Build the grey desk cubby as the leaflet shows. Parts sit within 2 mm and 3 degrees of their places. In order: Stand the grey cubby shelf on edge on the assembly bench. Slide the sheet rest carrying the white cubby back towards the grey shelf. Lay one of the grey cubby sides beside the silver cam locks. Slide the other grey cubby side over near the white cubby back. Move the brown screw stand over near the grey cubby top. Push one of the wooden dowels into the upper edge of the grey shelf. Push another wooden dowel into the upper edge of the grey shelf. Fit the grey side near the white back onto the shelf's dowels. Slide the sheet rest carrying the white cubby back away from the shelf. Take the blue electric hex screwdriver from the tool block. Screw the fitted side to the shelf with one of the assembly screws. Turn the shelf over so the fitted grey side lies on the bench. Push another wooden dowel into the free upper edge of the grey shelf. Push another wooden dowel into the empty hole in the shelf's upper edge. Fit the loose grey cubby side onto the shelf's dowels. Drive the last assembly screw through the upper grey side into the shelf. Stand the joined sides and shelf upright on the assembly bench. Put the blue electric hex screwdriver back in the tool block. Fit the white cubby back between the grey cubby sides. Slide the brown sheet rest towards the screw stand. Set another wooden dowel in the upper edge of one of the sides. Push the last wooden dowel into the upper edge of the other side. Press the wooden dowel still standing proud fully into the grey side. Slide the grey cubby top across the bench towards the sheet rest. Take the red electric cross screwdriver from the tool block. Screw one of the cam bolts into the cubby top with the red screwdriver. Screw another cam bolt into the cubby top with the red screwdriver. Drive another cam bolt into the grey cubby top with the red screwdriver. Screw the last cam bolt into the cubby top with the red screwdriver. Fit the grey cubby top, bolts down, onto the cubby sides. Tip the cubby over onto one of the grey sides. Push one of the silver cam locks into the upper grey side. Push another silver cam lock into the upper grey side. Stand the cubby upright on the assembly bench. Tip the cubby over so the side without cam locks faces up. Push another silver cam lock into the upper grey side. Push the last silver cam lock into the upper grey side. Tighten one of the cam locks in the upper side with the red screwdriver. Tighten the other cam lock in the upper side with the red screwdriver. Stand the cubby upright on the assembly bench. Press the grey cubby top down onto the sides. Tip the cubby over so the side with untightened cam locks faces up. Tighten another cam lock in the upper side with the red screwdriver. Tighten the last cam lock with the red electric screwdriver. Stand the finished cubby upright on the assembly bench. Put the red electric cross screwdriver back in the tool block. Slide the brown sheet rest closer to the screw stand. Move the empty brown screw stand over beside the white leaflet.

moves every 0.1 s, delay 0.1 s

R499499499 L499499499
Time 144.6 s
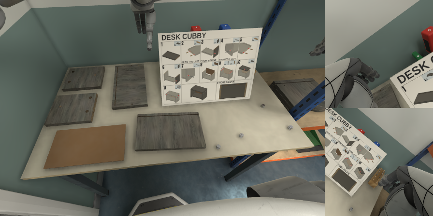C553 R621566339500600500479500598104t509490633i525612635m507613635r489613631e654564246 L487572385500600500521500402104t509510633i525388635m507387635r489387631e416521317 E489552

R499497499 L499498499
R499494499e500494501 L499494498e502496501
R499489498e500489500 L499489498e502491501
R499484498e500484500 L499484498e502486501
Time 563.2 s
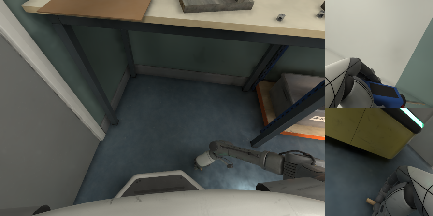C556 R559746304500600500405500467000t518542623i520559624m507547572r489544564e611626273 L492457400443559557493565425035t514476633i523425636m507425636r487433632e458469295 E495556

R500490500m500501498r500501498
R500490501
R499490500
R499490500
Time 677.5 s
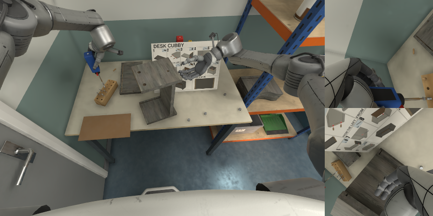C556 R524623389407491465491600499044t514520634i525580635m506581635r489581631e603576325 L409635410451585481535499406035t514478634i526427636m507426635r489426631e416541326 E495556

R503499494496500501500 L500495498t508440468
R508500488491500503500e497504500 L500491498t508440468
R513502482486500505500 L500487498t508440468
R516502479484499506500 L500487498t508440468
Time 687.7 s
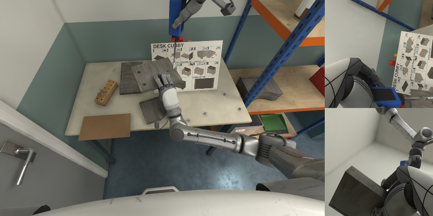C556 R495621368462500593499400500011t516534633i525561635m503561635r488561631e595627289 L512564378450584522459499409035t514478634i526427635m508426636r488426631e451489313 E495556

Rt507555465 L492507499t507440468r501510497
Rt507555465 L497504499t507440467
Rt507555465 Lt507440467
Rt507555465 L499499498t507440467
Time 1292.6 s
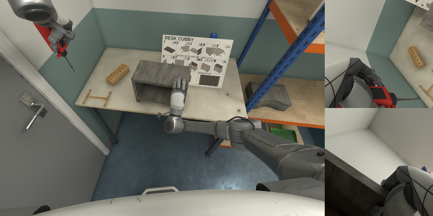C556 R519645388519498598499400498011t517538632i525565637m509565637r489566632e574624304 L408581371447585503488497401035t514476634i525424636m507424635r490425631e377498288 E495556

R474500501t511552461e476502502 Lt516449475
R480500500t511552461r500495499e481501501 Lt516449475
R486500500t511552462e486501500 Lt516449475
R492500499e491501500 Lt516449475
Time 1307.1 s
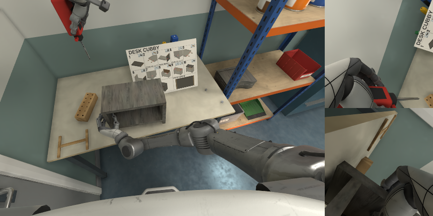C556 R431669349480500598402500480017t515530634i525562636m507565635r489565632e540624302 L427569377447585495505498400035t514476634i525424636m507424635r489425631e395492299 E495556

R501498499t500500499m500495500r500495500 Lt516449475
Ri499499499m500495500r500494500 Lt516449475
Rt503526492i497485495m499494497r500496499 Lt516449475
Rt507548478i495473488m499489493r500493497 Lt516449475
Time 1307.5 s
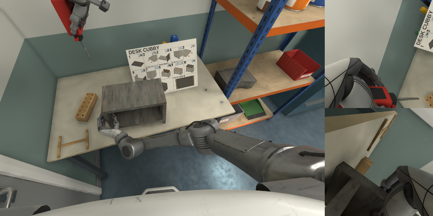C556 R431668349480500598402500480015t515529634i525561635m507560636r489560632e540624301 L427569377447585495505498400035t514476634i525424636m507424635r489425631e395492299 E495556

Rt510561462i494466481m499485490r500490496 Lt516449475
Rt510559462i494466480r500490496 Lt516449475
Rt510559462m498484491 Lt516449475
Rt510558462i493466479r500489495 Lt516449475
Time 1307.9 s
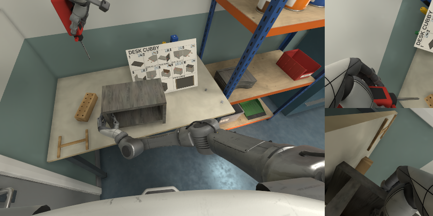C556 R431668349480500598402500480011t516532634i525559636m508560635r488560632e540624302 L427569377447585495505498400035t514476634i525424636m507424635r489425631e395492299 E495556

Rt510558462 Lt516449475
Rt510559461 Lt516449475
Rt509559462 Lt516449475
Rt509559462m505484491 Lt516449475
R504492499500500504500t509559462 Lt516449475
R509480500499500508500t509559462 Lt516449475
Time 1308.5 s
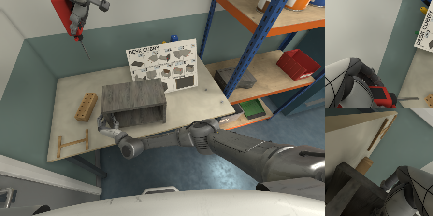C556 R431669349481500598402501481011t515532634i525559635m501559634r487559632e540624301 L427569377447585495505498400035t514476634i525424636m507424635r489425631e395492299 E495556

R514469501498500512500t509559462e518493514 Lt516449475
R517465502498500514500t509559462 Lt516449475
R519463502498500514500t508559462i493466479 Lt516449475
R520464503499500514500t508559462 Lt516449475
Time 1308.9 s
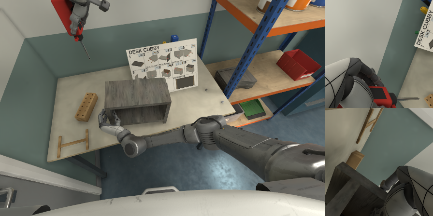C556 R435659349480501598403487481011t515532634i525559635m501560634r487560632e548622305 L427569377447585495505498400035t514476634i525424636m507424635r489425631e395492299 E495556

R521467503499500514500t508559463m504483491 Lt516449475
R522470503498500514500t508558463 Lt516449475
R523470503498500514500t508559462i493465479m503484491 Lt516449475
R525471504499501514500t508558462m498487493 Lt516449475
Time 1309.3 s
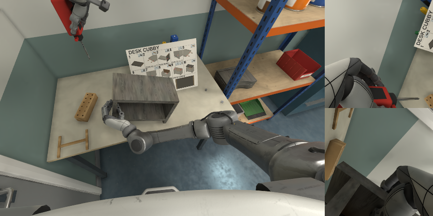C556 R443646351480501598407469481011t516532634i525559636m507560635r488560632e557620309 L427569377447585495505498400035t514476634i525424636m507424635r489425631e395492299 E495556

R526473504499501514500t508558463m496488494e520493507 Lt516449475
R527474504498500514500t508558462r501489495 Lt516449475
R528475504498500513500t508558463m498486493 Lt516449475
R529477504498500513500t508558463 Lt516449475
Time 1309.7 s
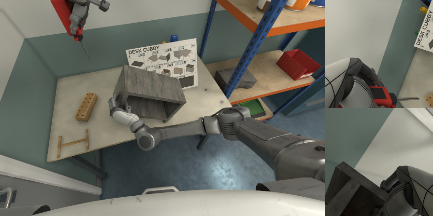C556 R453635353480500598415451483011t516532634i525559636m507560635r488560632e567618311 L427569377447585495505498400035t514476634i525424636m507424635r489425631e395492299 E495556

R530478504499500514500t508558463 Lt516449475
R531480504499501514500t508559462i493465478m500485492 Lt516449475
R532481504498501513500t508559462 Lt516449475
R532483505498500513500t508559462e521492500 Lt516449475
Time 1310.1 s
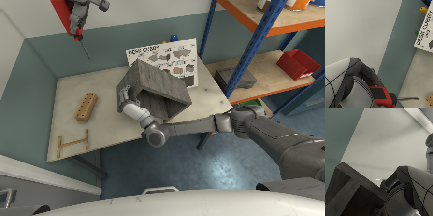C556 R465627355480500598426435485011t515532634i525559636m505560635r488560632e577616311 L427569377447585495505498400035t514476634i525424636m507424635r489425631e395492299 E495556

R533485505498500514500t507559462e521492500 Lt516449475
R533486505498501514500t507559462e520494498 Lt516449475
R534488505498501513500t507559463e520496496 Lt516449475
R534490505498500513500t507558463e520496495 Lt516449475
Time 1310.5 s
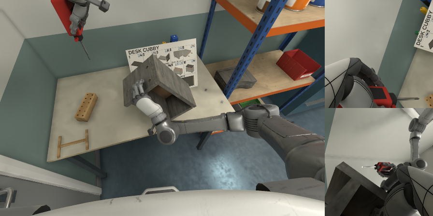C556 R478621358480500598439422488011t515532634i525559636m504560635r488560632e587613311 L427569377447585495505498400035t514476634i525424636m507424635r489425631e394492299 E495556

R534492505498500513500t507559463e520496494 Lt516449475
R535494505498501514500t507559463e518497493 Lt516449475
R535495505498501514500t507558463 Lt516449475
R534497505498500513500t507559463 Lt516449475
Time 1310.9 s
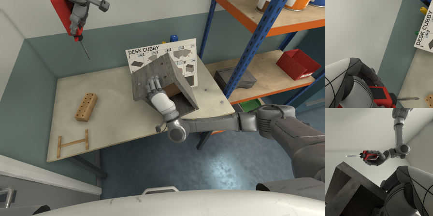C556 R492617361480500598454412491011t515532634i525559636m504560635r488559632e596611309 L427569377447585495505498400035t514476634i525424636m507424635r489425631e394492299 E495556

R534499505498500513500t507559463 Lt516449475
R534501505498501514500t507558463 Lt516449475
R533502505498501513500t506559463 Lt516449475
R531504504498500512500t506559463e511499492 Lt516449475
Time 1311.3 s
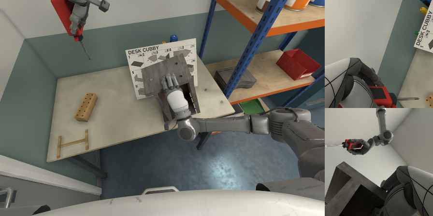C556 R507617363480499598472404494011t515532634i525559636m504559635r488559632e604610304 L427569377447585495505498400035t514476634i525424636m507424635r489425631e394492299 E495556

R526503504498500511500t506559463r501491496e508499495 Lt516449475
R520500503499500509500t506560463m502489494r500494497 Lt516449475
R514497502501500506500t510561461i494467480m502488493r500495498 Lt516449475
R512498500501500504500t510561461 Lt516449475
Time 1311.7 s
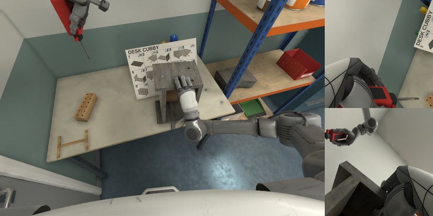C556 R518619365480500598488401498011t515530634i524558635m505556633r489555630e609609300 L427569377447585495505498400035t514476634i525424636m507424635r489425631e394492298 E495556

R511499500500501503500t510562461i494468480m498487492 Lt516449475
R512500501500501503500t511562461i494469481r501493497 Lt516449475
R513502502500501503500t511562461 Lt516449475
R513503502500501503500t511561461m496486491r500491496 Lt516449475
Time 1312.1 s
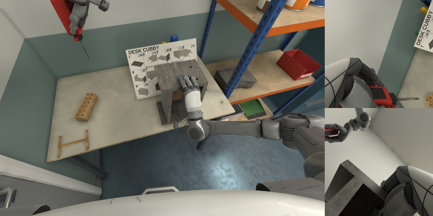C556 R523619366480500598494400498011t515529634i524557635m509557633r489556631e611609299 L427568377447585496505498400035t514476634i525424636m507424635r489425631e394492299 E495556

R512504503500501503500t511561462m496485491 Lt516449475
R511505503499500503500t511560462r500490495 Lt516449475
R509505503t511560462m500486491r501489495 Lt516449475
R506505502499501501500t511560463m500486492 Lt516449475
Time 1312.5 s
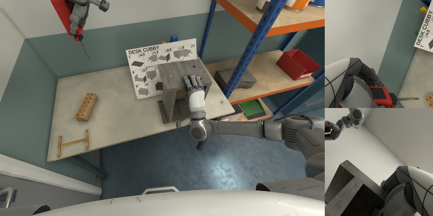C556 R527620368480498598499400498011t515530634i524558635m505558634r488557631e613609299 L427569377447585496505498400035t514476634i525424636m507424635r489425631e395492300 E495556

Rt511560463r500488494 Lt516449475
Rt511560463 Lt516449475
Rt511560463m504486493 Lt516449475
Rt510560463 Lt516449475
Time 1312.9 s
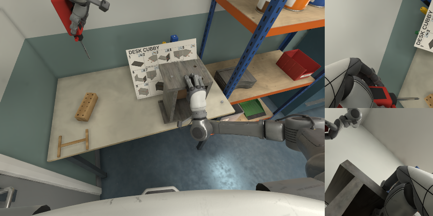C556 R528620368480498598500400498011t515531634i525558635m502558634r488557632e613609298 L427569377447585496505498400035t514476634i525424636m507424635r489425631e395492300 E495556

R501498500500500500500t510560463m503486492r501487494 Lt516449475
Rt510559463 Lt516449475
Rt510560463 Lt516449475
Rt511561462m504488493 Lt516449475
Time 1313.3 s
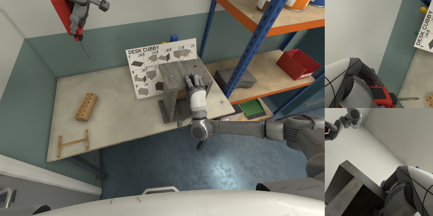C556 R528619367480498598500400498011t515530634i524557635m501557633r488556631e613609298 L427569377447585495505498400035t514476634i525424636m507424635r489425631e395492299 E495556

R501499498t510561462 Lt516449475
Rt510561462r501488494 Lt516449475
R500497498500500500500t510561462m503487492 Lt516449475
Rt510561462r501487493 Lt516449475
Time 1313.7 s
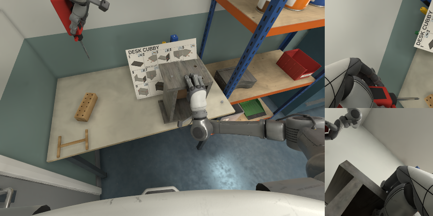C556 R528619367480498598500400498011t515530634i524557635m504557633r488556631e613609298 L427569377447585495505498400035t514476634i525424636m507424635r489425631e394492299 E495556

Rt510561462 Lt516449475
Rt511562462i494471482m496487493 Lt516449475
R500497498t511562462 Lt516449475
Rt511562462 Lt516449475
Rt511562462 Lt516449475
Rt511562462i494472483 Lt516449475
Rt511563462 Lt516449475
R500499498t505536488i497485493m498493497r501494497 Lt516449475
Rt500499500i500499500m500499500r500499500 Lt516449475
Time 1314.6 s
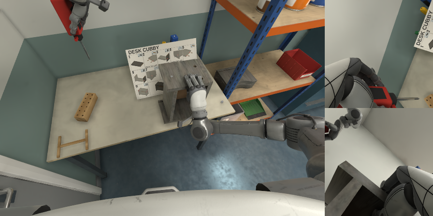C556 R528619367479498598500400498011t515528634i524556635m509556633r488555631e613608297 L427569377447585495505498400035t514476634i525424636m507424635r489425631e394492298 E495556

Ri500501500m500501500r500501500 Lt516449475
Lt516449475
Rt500502499r500502500 Lt516449475
Rt500502499i500502500m500502500 Lt516449475
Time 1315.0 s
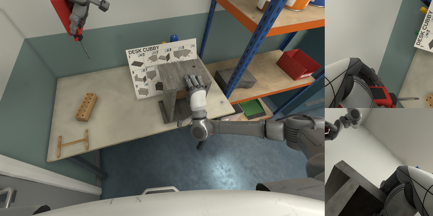C556 R528619367480498598500400498017t514523635i525556635m509557633r488556631e613609298 L427569377447585496505498400035t514476634i525424636m507424635r489425631e394492299 E495556

Rt500499499i500506500m501506500r500505500 Lt516449475
Rt500500499i500512500m500511501r500512500 Lt516449475
Ri500515501m499514502 Lt516449475
Rt500498500i500515501m499514502r501513500 Lt516449475
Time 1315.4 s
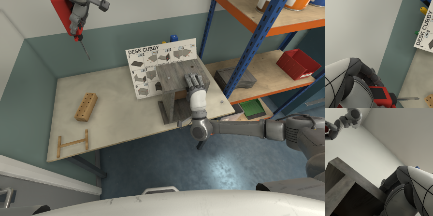C556 R528619367480498598500400498024t514522634i525562635m509563633r488562631e613609298 L427569377447585495505498400035t514476634i525424636m507424635r489425631e394492299 E495556

Rt499495500i500513500m498513501r501514500 Lt516449475
Rt499494501i500509500m498509501r501513500 Lt516449475
Rt499497500m499506500 Lt516449475
Rt500501500 Lt516449475
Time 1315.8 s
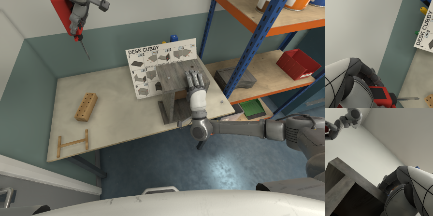C556 R528619367480498598500400498045t513518634i525580635m507579635r489579631e613609298 L427569377447585495505498400035t514476634i525424636m507424635r489425631e394492299 E495556

Rm500501500 Lt516449475
Lt516449475
Lt516449475
Lt516449475
Lt516449475
R502501493499501500500 Lt516449475
R505506482 Lt516449475
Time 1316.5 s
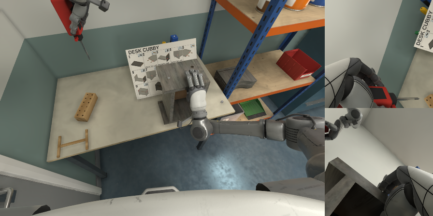C556 R528619367480498598500400498046t513519634i525581635m507582635r489582631e613609298 L427569377447585495505498400035t514476634i525424636m507424635r489425631e394492299 E495556

R508508470 L500498498t516449475
R508504464 Lt516449475
R507500464 Lt516449475
R505499468e508501489 Lt516449475
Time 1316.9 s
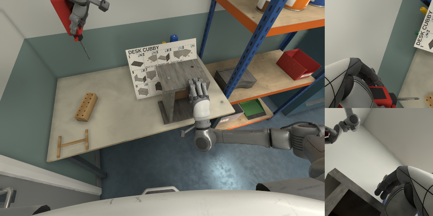C556 R531621355481499598500400499046t513519634i525581635m507582635r489582631e616611292 L427568377447585495505498400035t514476634i525424636m507424635r489425631e394492299 E495556

R504499478 Lt516449475
R502499489 Lt516449475
R500499497 Lt516449475m499516494
Lt516449475
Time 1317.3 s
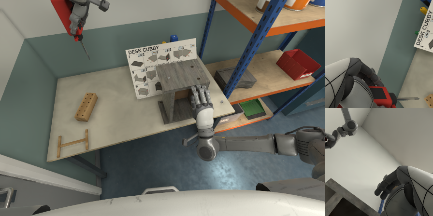C556 R532621348481499598500400499046t513519634i525581635m507582635r489582631e619611288 L427569377447585495505498400035t514476634i525424636m507424635r489425631e394492299 E495556

Lt516449475
Lt516449475
Lt516449475
Rt499497501i499505501m499495498r500499500 Lt516449475
Rt498488502i497515502m499479486r499486495 Lt516449475
Rt496478501i494524501m499471469r499465474 Lt516449475
